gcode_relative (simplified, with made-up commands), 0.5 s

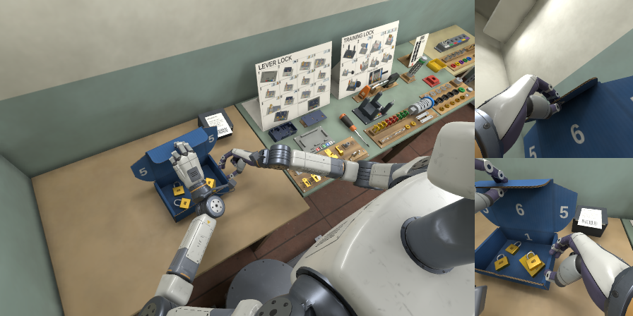R 505 -27 82, 5 63 -78, 99 -13 -4, 34, tips 16 23 124, 24 72 125, 6 72 125, -10 40 66, -21 39 60. L 608 100 213, 96 -5 -28, -28 1 -96, 0, tips 17 -41 125, 25 -55 125, 8 -55 126, -10 -43 56, -22 -42 51. Base. Camera 170 309 934, 35 -40 -84, -61 -78 12

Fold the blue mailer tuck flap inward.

T1 G91 G1 X-0.1 Y-1.7 Z4.6 A0.0 B0.0 C0.0 S44.2
T1 M100 (thumb) 0.2 -2.2 0.4
T2 G91 G1 X-13.7 Y0.3 Z22.6 A0.2 B7.4 C0.1 S39.8
T2 M100 (thumb) -0.9 24.8 1.2
T2 M100 (index) 0.2 -22.2 0.7
T2 M100 (middle) 0.5 -22.6 0.3
T2 M100 (ring) 0.2 2.0 6.1
T2 M100 (little) 0.1 1.7 4.6
